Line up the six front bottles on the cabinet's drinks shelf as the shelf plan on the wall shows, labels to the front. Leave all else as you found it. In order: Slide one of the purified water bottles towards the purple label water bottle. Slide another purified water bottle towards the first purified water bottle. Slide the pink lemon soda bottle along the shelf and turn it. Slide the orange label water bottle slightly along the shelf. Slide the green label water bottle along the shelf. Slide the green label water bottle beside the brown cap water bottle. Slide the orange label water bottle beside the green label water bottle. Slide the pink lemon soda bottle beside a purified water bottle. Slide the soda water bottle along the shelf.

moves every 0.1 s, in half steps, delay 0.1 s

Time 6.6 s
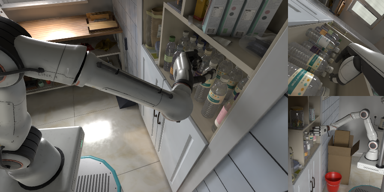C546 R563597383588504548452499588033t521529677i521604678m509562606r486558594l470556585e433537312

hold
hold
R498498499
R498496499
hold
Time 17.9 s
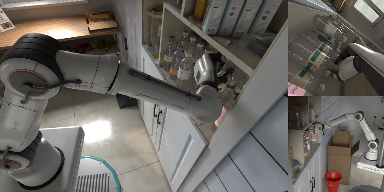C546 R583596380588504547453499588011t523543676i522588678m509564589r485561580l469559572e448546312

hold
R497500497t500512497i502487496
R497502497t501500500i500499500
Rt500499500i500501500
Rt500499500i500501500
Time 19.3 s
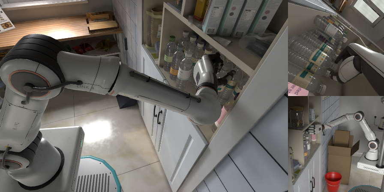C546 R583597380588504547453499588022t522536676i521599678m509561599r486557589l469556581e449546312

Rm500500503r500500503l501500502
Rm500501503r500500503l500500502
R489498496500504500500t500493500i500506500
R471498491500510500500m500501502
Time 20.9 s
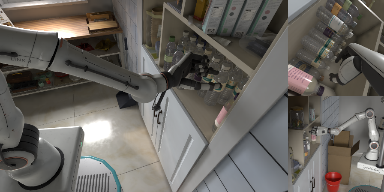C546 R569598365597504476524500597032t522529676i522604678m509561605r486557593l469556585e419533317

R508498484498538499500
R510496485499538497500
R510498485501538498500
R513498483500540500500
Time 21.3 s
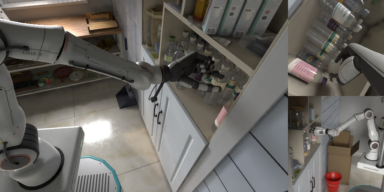C546 R570598361588504453547500588032t522529676i522604678m509561605r486557593l469556585e422534320

R514498484500540500500
R516498485499538497500
R518496485499538497500
R523496485499540497500
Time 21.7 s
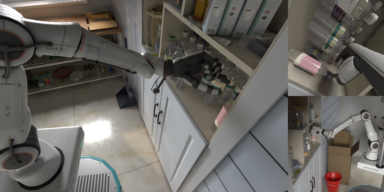C546 R572599356571504430570500571032t522529676i522604678m509561605r486557593l469556585e429538328

R522496487501536498500
R519498490500528500500
R511496493499520497500
hold
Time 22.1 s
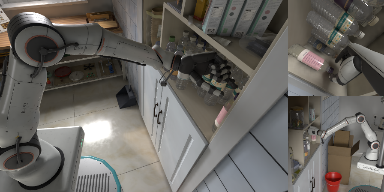C546 R576599352549505413587501549032t522529676i522604678m509561605r486557593l469556585e440546338

R501496498
hold
R499496497500500500500
R499498497
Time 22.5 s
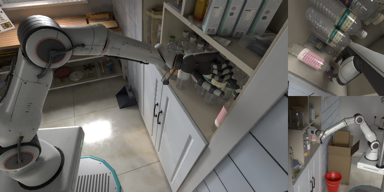C546 R576599352547504412588500547032t522529676i522604678m509561605r486557593l469556585e440547338

hold
hold
hold
R499496497
R500496496
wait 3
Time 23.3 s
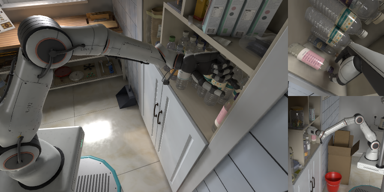C546 R576598352547504412588500547032t522529676i522604678m509561605r486557593l469556585e440547338

R506496483t500504500i500496500
R514496467t500505500
R518496458i500496500
R517498459t500504500i500495500
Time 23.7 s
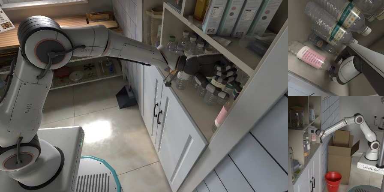C546 R579598348547504412588500547027t522533676i522601678m509561605r486557593l469556585e441547337

R513496471
R507498481t500503500i500495500
R502496490t499503500i499495500
Rt499504500i499495500
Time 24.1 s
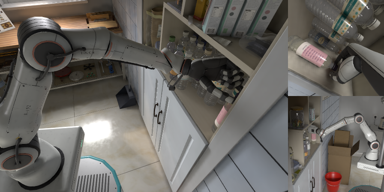C546 R582598342547504412588500547021t522536676i522596678m509561605r486557593l469556585e442546335

Rt500504500i500495500
Rt500504500i500494500
Rt500504500i500499500
Rt500504500
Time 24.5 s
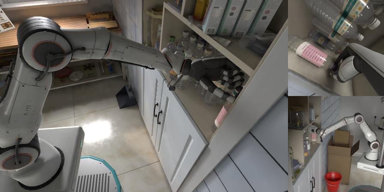C546 R582598342547504412588500547013t521541677i521590679m509561605r486557593l469556585e442546334

Rt500503499i501493498
Rt501511497i503482495m500500497r500500497l501500497
Rt502520494i504475492m500499495r500500496l501501496
Rt502523493i504475492r500500496
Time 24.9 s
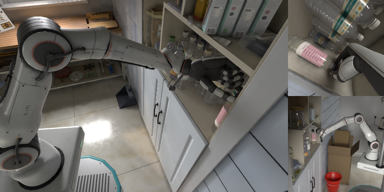C546 R582598342547504412588500547011t521542676i522588678m509562603r486557592l470556583e442546334

Rt502524493m500500495r500500496l501501496
Rm500500495r500500496
Rm500500496r500501496l501501497
Rm500500496r500501496l500501497
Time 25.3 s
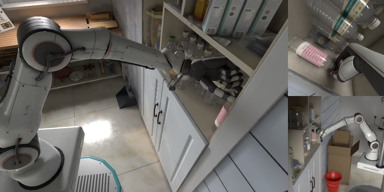C546 R582598342547504412588500547010t522543676i522588678m509561597r486557586l470557578e442546334

R496496499m500500496r500501496l500501497
R498488499m500500496r500501496l500501497
R497482501m500501496l500501497
R493480508500498500500r499502498
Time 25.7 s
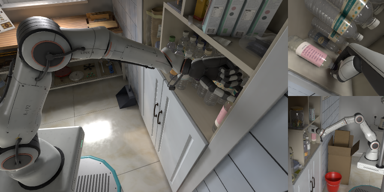C546 R582597342547504412588500547010t523543676i522587678m510562592r486559582l470559574e442546334

R487482519501494498500m500502498r499502498l500501498
R481488529501488498500
R475494538500484500500
R471494545500482500500
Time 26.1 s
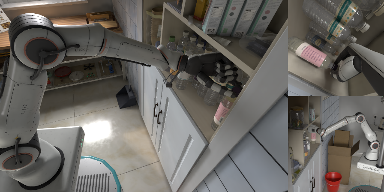C546 R579595348553504415585500553011t523543676i522587678m510564589r486560579l469560572e439544334

R468496550500478500500
R465496553500472500500
R464496551500468500500
R465494547500466500500
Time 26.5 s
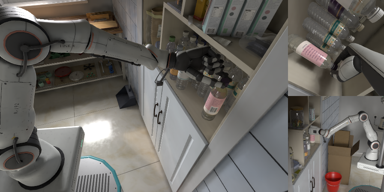C546 R573595361568503427573500568011t523543676i522587678m510564589r486560579l469560572e432540332

R471496538502464501500
R474496529502464501500
R478496519500464500500
R480496514500464500500
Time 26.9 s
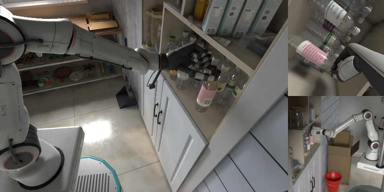C546 R568595371585503447553500585011t523543676i522587678m510564589r486560579l469560572e423536326

R483496511502464501500
R486494510502464501500
R487494506500466500500
R488496504500466500500
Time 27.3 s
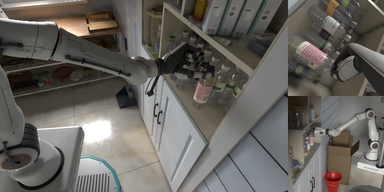C546 R565595376596503472528500596011t523543676i522587678m510564589r486560579l469560572e418533319

R490496503502466501500
R492494504503466499500
R492494504503464499500
R492496505500464500500
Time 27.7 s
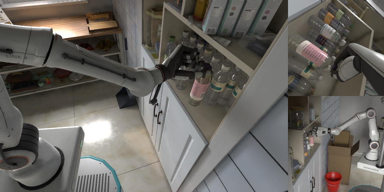C546 R563595379600503498502500600011t523543676i522587678m510564589r486560579l469560572e417532315

R494496504500464500500
R495494507502464501500
R496494505502464501500
R496496505501464498500
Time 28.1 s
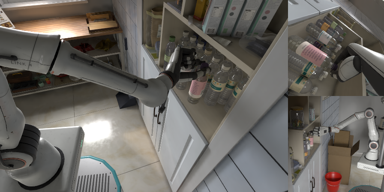C546 R561595383597504525475500597011t523543676i522587678m510564589r486560579l469560572e421533314

R496496505501464498500
R497494507502464501500
R497494507502464501500t500524492r500501500
R498496506503466499500
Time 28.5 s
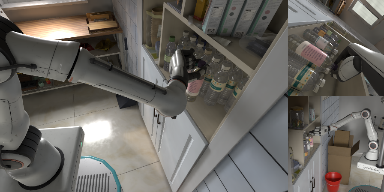C546 R559595387585504553447500585011t523543676i522587678m510564589r486560579l469560572e433537312

R498494506503470499500
R500494504500474500500
R500496504500478500500
R499498502503482499500
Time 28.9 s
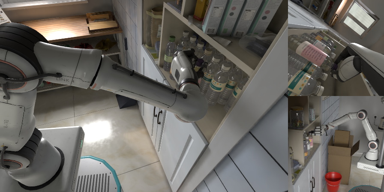C546 R558596389572505569431500572011t523543676i522588678m510564589r486561579l469560572e442542312

R497500501503486499500
R498504499501492498500
R498506499501496498500
R498506499
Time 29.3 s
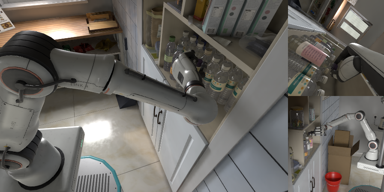C546 R558597390567503574426500567011t523543676i522588678m510564589r486561579l469560572e447545312

R498504499
hold
hold
R499500497t499520494i503479493
Rt500508498i501491498
